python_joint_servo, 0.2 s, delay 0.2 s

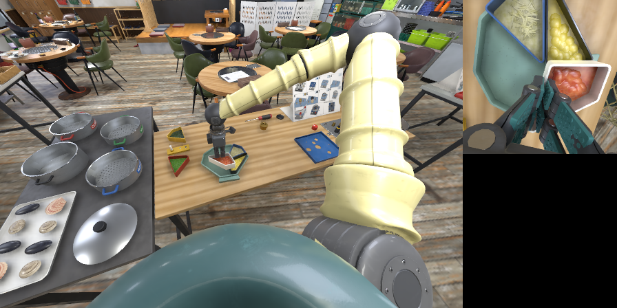R joints 122 43 44 123 -81 -60 -9, 611 -186 106, 0 -1 -100, -97 23 0, 2. Torso joints 659. Camera 122 -32 685, 60 -27 -75, -41 -91 0
arm.servo_j([2.134, 0.746, 0.770, 2.143, -1.413, -1.043, -0.153])
arm.gripper.move(0.002)
torso.move(0.659)

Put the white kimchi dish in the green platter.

arm.servo_j([2.119, 0.708, 0.779, 2.126, -1.406, -1.021, -0.014])
arm.gripper.move(0.000)
